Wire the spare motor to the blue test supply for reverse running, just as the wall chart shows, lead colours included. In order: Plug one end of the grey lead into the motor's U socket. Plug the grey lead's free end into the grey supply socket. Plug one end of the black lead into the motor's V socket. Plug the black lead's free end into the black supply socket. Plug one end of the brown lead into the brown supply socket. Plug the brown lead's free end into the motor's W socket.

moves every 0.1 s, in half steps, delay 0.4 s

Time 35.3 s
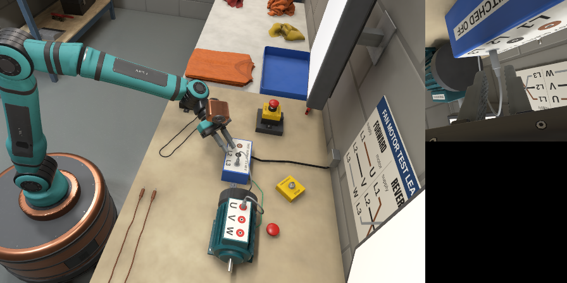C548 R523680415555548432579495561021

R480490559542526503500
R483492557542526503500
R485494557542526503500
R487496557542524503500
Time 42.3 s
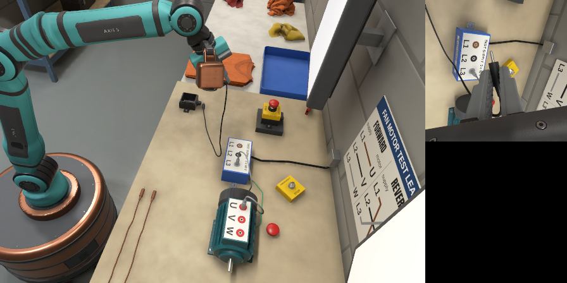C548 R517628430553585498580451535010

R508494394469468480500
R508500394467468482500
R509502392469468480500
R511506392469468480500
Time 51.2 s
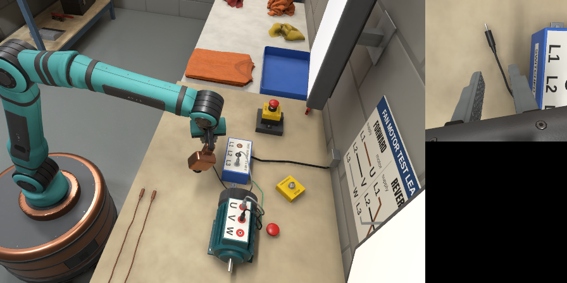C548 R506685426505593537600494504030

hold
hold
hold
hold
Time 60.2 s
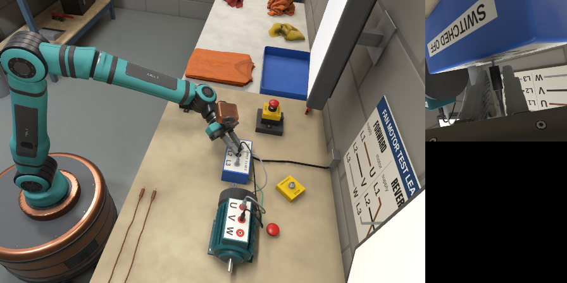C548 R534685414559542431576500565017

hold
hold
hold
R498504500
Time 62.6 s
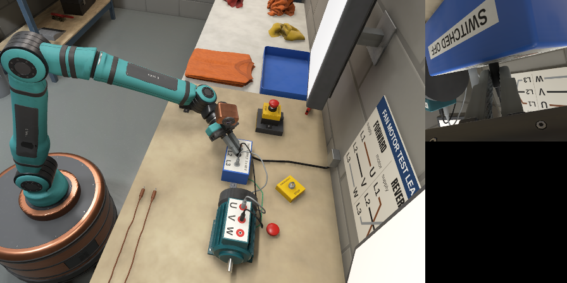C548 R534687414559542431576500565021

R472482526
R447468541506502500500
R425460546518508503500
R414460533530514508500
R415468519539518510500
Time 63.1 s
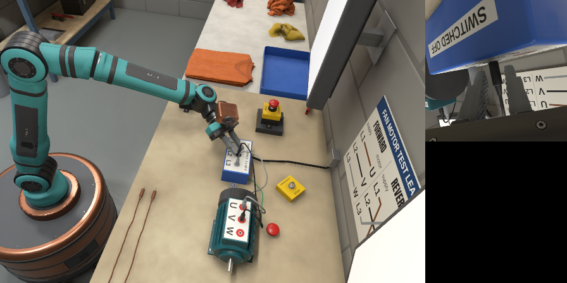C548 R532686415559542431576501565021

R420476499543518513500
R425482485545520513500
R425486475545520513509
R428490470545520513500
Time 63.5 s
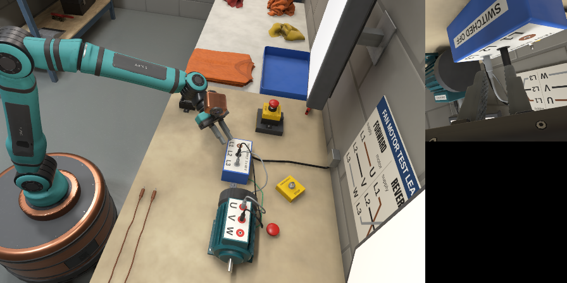C548 R520680421553553434580495560021

R428492464545520513500
R428494460545518513500
R429494456545520513500
R427496451543520513500
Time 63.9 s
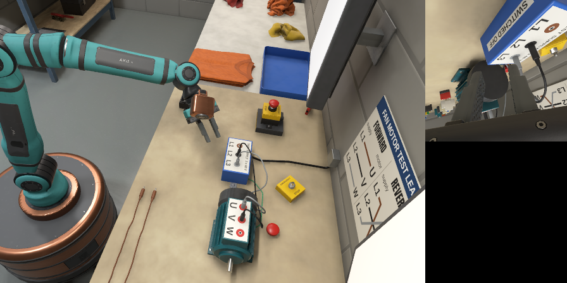C548 R507678418542572445587487548030

R427496449543520513500
R425500447543520513500
R423502443545520513500
R421502441545520513500
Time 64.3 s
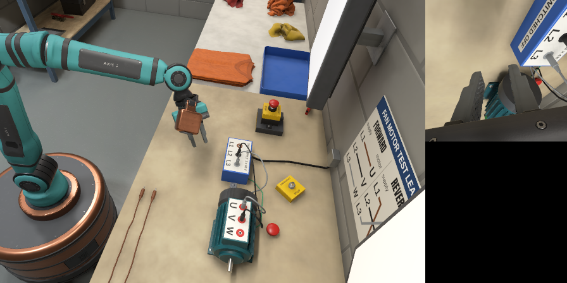C548 R496677411531587461592482534030

R422504439545518513500
R420506439543518513500
R418510437543520513500
R416512435543520513500
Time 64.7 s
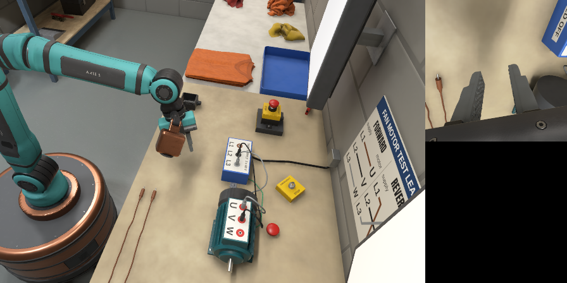C548 R484678401521596482597482519030

R416518433543520513500
R418524433543518513500
R420534435543518513500
R424544437541518513500
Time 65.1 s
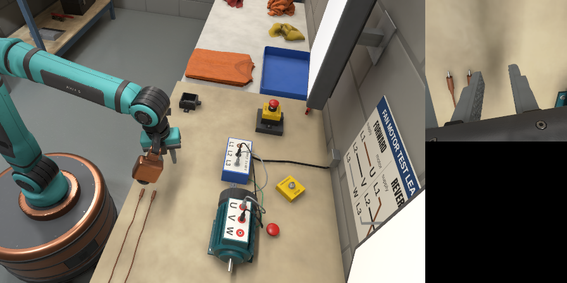C548 R471680391513599506599487504030

R437552448535516510500
R454556463526512508500
R473548480
R486530493506502502500
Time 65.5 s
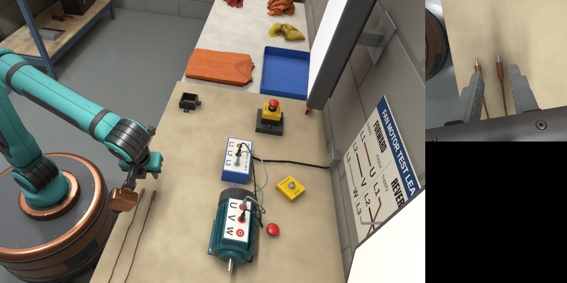C548 R457685379508595530599495490030

hold
hold
hold
hold
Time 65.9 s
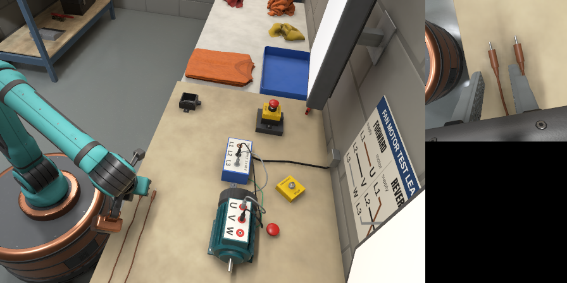C548 R452694374507591540599499485030

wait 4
R499512514500500500495
R501528524
R502544532
R500552530
R499548522
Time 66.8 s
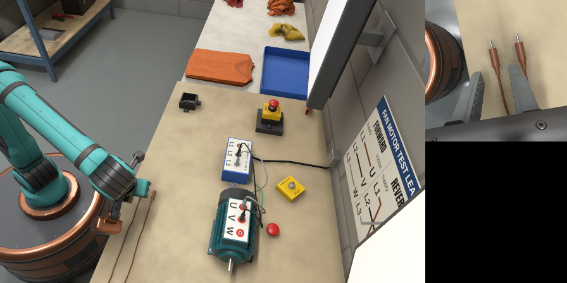C548 R452694374507591540599500485027

R499538514
R500522506
hold
hold
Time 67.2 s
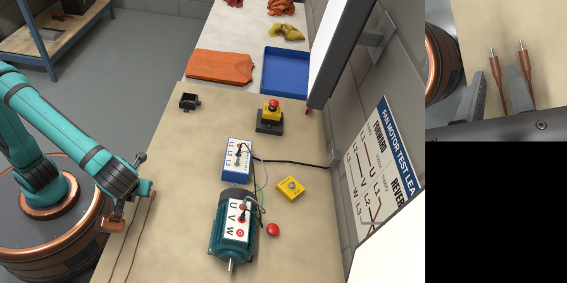C548 R452701379506591540599500485025

hold
R498496502500500500474
hold
hold
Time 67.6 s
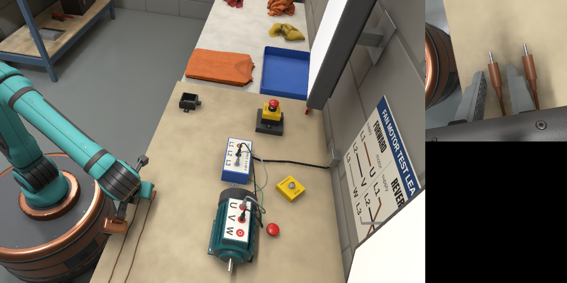C548 R452705380506591541599500485025

hold
R498494502
R500472502498498500500
R506446504494496500500
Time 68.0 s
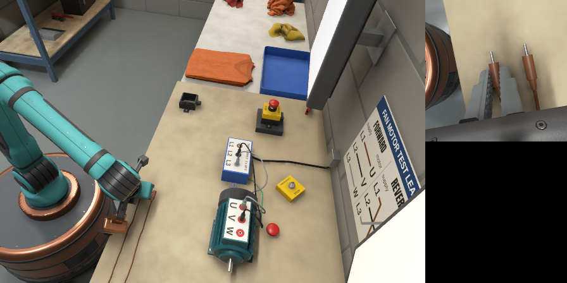C548 R452705380506591541599500485010

R518418507484492495500
R531406510473486490500
R545406517465482486500
R553414519461480486500
R559424524459480483500
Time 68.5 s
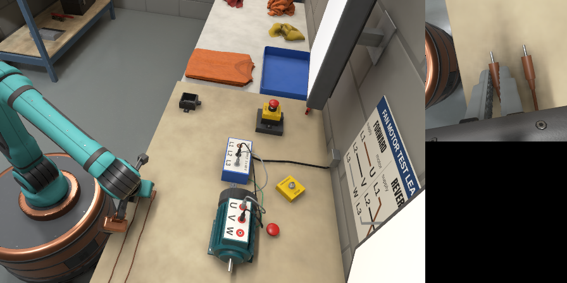C548 R453701380506592539599500486010

R563434526459480485500
R566442528459480483500
R570448530459480483500
R572454532459478483500
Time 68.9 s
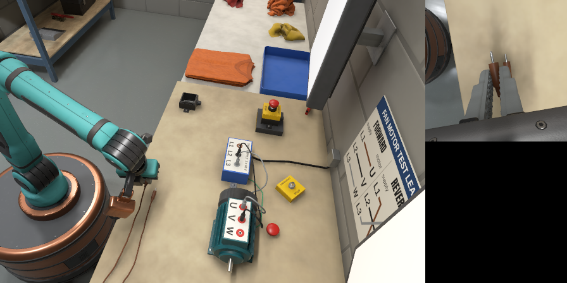C548 R460686382509597521600491497010

R574458537459478485500
R576462539459478485500
R578464541459480483500
R578468541459480483500
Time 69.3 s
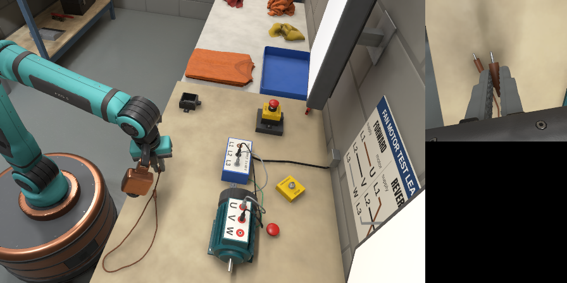C548 R471676386517599499598483512010

R580470543459480483500
R581476545459478483500
R583480547459478483500
R583484547459478483500
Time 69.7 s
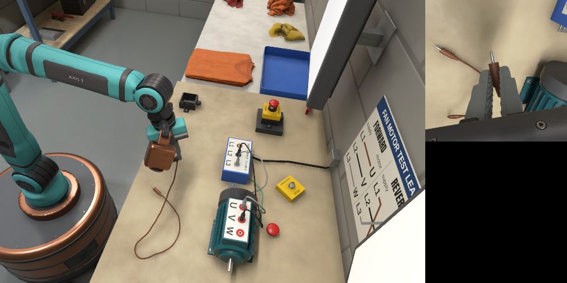C548 R484671393526594479594480529010

R583486549459480483500
R585490551461480484500
R587496553461480486500
R587502555459478485500
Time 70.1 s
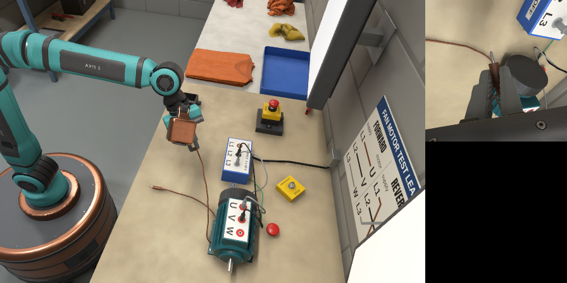C548 R498667400538584461587481545010

R587508555459478485500
R585516557459478483500
R585526557459478483500
R579542553463480486500
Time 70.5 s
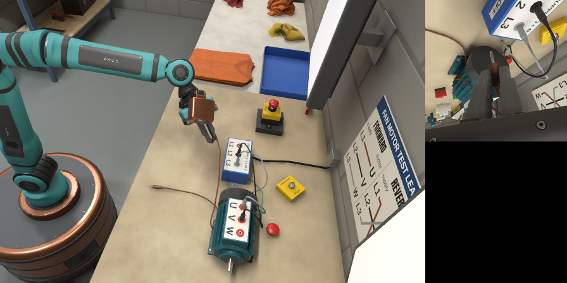C548 R513666409550570449580485558010

R569554548467482488500
R548560535479488491500
R529556522
R509536509
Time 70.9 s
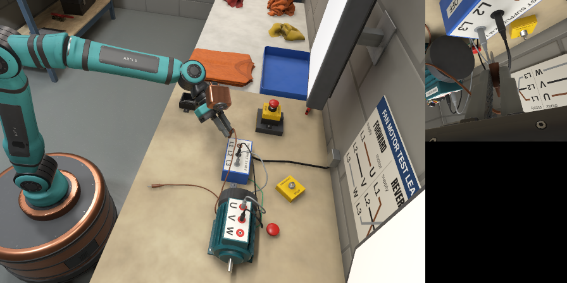C548 R527669419562551441571494570010

R502516502
hold
hold
hold
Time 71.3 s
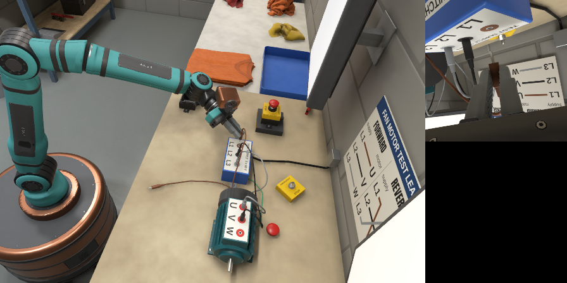C548 R535679424569541440566500575010

R498498498
R498498496
hold
R498498496
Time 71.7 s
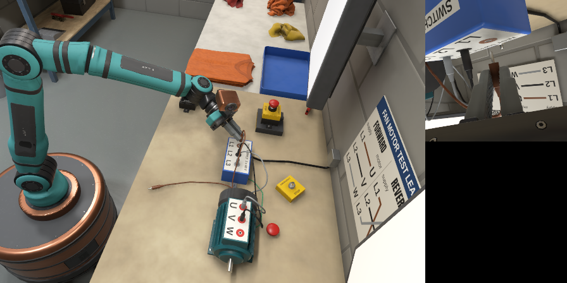C548 R535680425569541440566500575010

hold
hold
hold
R496504502
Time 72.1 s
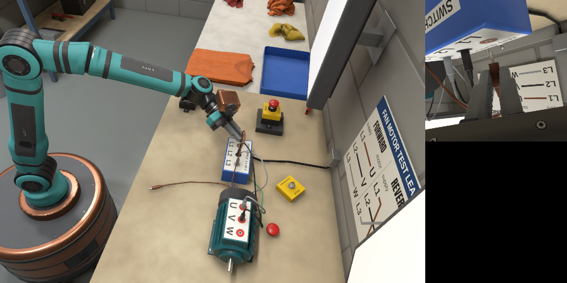C548 R536680424569541440566500575010

R496510504
R496516504
R498520502
R498522500
R498524500
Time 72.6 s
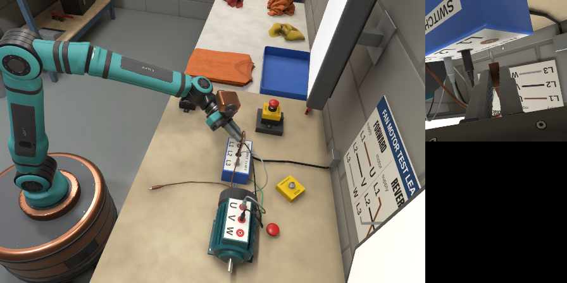C548 R535681424569541440566500575010

R498526500
R498528500
R498522500500500502500
hold
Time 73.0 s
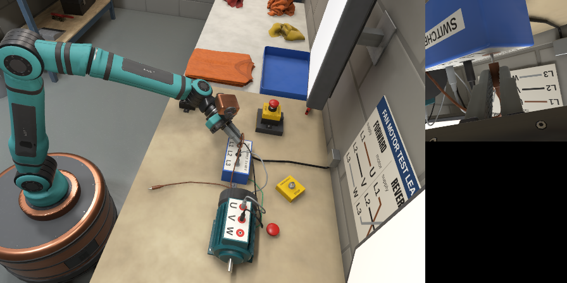C548 R535685425569540440566499575010

hold
hold
R498506498
R498500498
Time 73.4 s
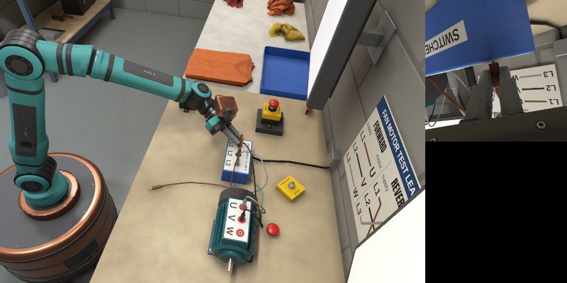C548 R535687425569539439566500575010

R498496498
R498494500
hold
hold
R498494500500500498512
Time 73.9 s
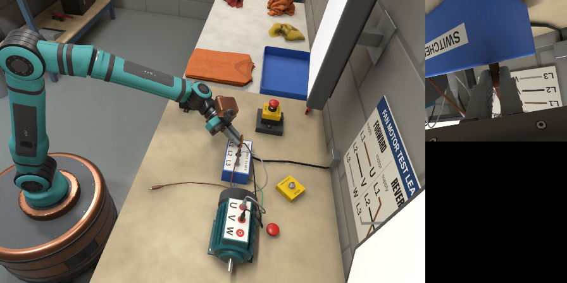C548 R535687425569540440566500575010

hold
hold
R498498500500500500500
R494496502
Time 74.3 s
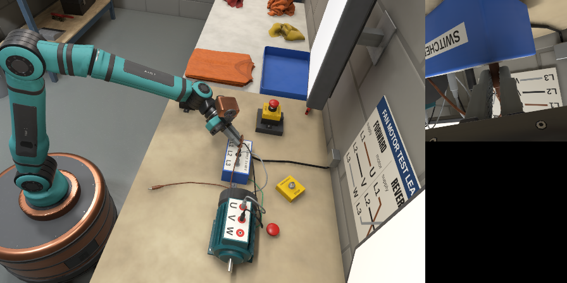C548 R535687425568541440566500575016

R479486513
R458476528500498502500
R436464536503494510500
R420462535505490522500
R418464523508484533500
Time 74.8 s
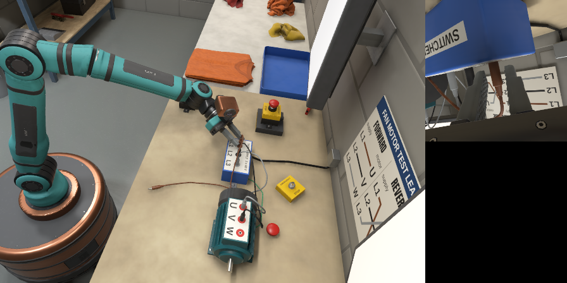C548 R535686425569541440566500575022

R423474509508480539500
R434480494509478543500
R439484484509478543508
R443488477511478543500
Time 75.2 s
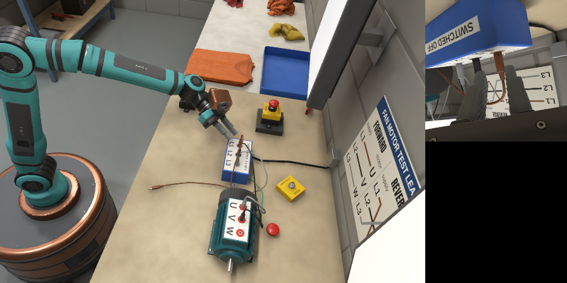C548 R525681430568546443563503577022

R444490473511478543500
R446492469509478543500
R446492465509478543500
R446496463509478543500
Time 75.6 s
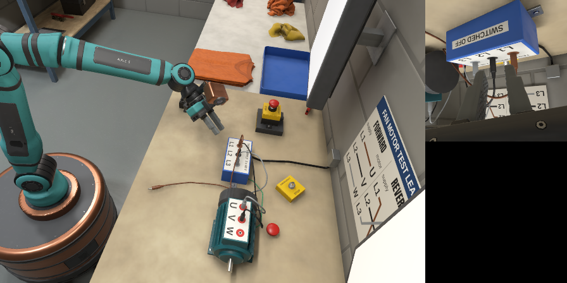C548 R514678429561564453551514585030

R448496459509478543500
R449498457509478543500
R447498455509478543500
R445500453509480543500
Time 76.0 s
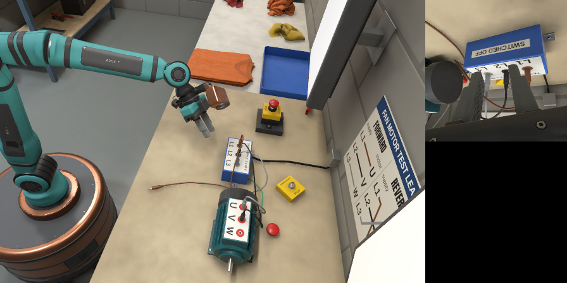C548 R505677424548580464536520591030

R445502451509480543500
R445504449509478543500
R445504447509478545500
R443506444507478545500
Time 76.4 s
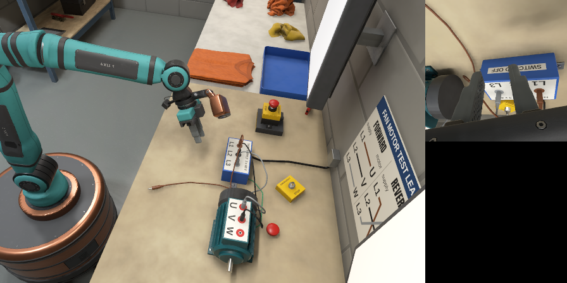C548 R497677417531591473519522596030

R443508444507480543500
R443512442507480543500
R441514442509480543500
R443520442509478543500
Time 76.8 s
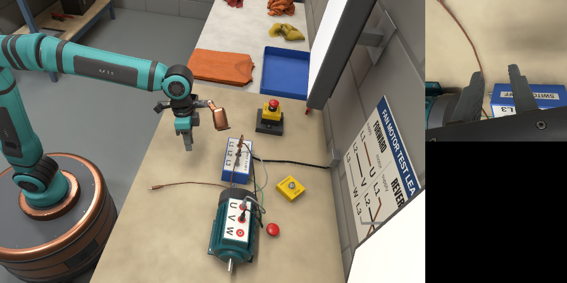C548 R488678408510598481501519598030

R443526442509478543500
R447538445507478543500
R451546451508480541500
R462554464504486530500
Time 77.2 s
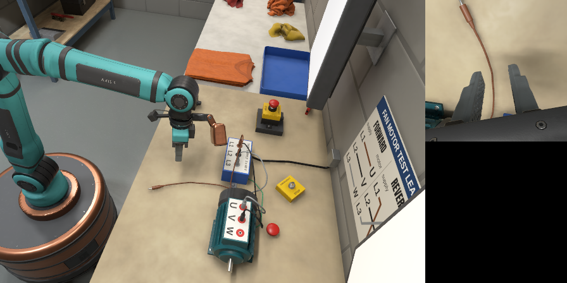C548 R479681398488598485485513598030

R475554476503492520500
R487538487501496510500
hold
R498504500
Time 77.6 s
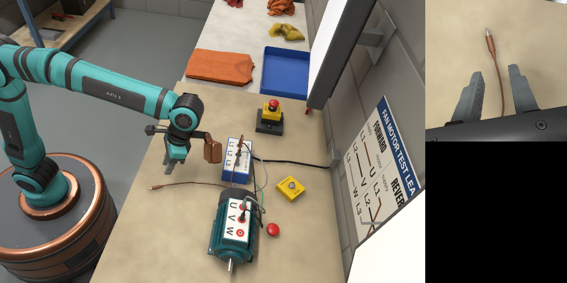C548 R470688389467593487471503596030

hold
hold
hold
hold
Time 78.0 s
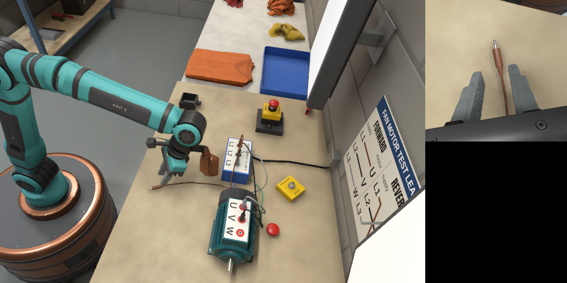C548 R468694387461591487469500595030

R500498506
hold
hold
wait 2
R488512499500500500496
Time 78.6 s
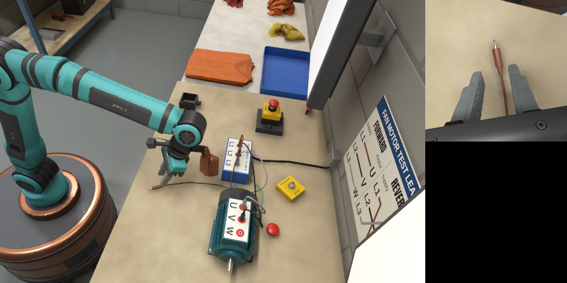C548 R468694387461591487469500595030

R478526497
R468544494500502500500
R468550494
R478548495498502498500
R486538497
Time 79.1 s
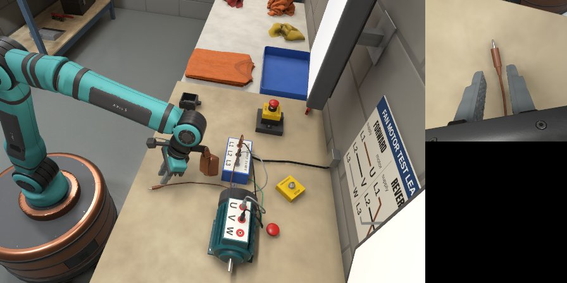C548 R467696387461591487469500595026

R494522500
hold
hold
hold
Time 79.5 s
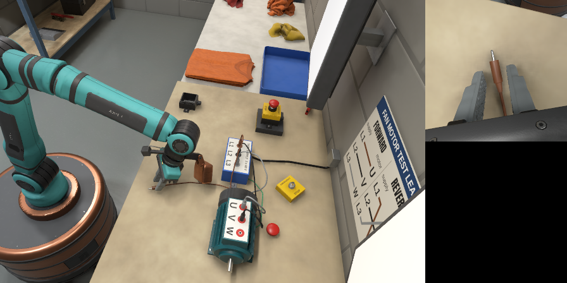C548 R463704386461591487470500595026

R498498502500500500474
hold
hold
hold
R498492500
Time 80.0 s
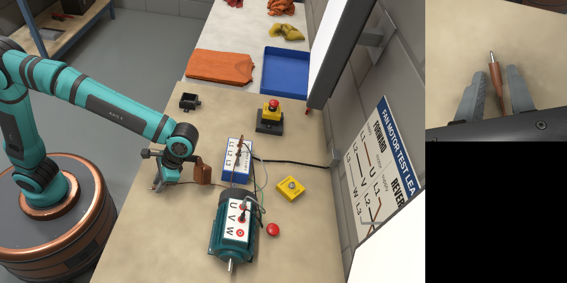C548 R463705386461591487470501595026

R498472496500502494500
R501446490503502488500
R505416476504504474500
R514398461504506464500
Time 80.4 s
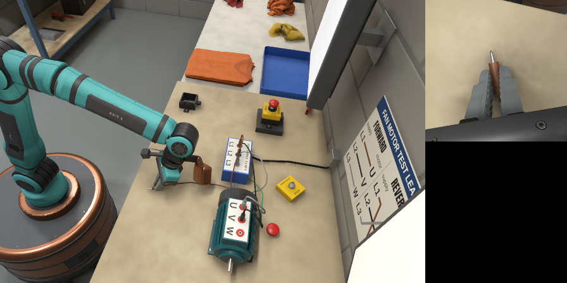C548 R463705386461591487470501595010

R521396447505508456500
R530400438505508452500
R536410434507508452500
R542414432505508450500
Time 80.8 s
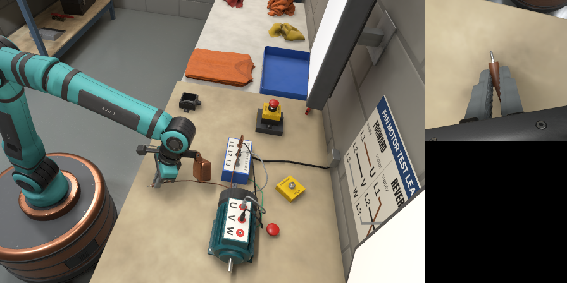C548 R464694383472595490472502596010

R546420431505508452500
R550424431505508450500
R556430431505508450500
R560434434505508450500
